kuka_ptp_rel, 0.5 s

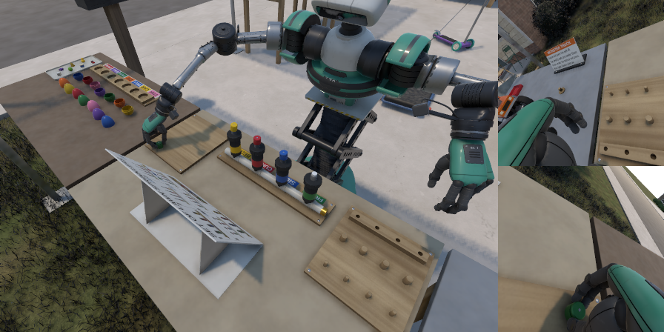R joints 107 52 -113 64 -108 46 -131, 690 -434 21, 0 -2 -100, 92 -40 0, 18, tips 16 29 125, 24 63 125, 6 62 126, -10 41 62, -21 40 56. L joints 95 95 -63 119 69 -88 57, 458 455 218, 0 0 -100, -81 -58 0, 51, tips 15 -14 124, 24 -79 125, 7 -79 126, -10 -40 66, -21 -39 59. Torso joints 179. Base. Camera 991 375 699, -48 -48 -73, -67 74 -3

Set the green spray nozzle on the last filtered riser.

R: PTP_REL {A1 4.78, A2 3.61, A3 0.75, A4 8.31, A5 -1.55, A6 4.47, A7 0.55}
R: GRIP(3.8)
R: SET_ring({ring_x -0.9, ring_y -0.2, ring_z -0.9})
L: PTP_REL {A1 0.02, A2 0.19, A3 0.00, A4 0.10, A5 0.09, A6 0.09, A7 -0.03}
L: GRIP(50.8)
